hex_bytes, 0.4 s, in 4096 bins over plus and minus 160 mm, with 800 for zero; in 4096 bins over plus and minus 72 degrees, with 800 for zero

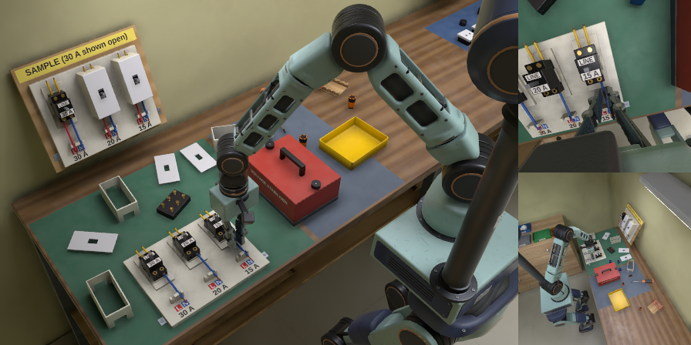R -48 1075 834, 0 100 0, 79 0 62, 13. Base. Camera 1920, 0 71 70, 100 -1 0

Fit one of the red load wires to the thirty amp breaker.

8027FD6CD800800800E7D800800800
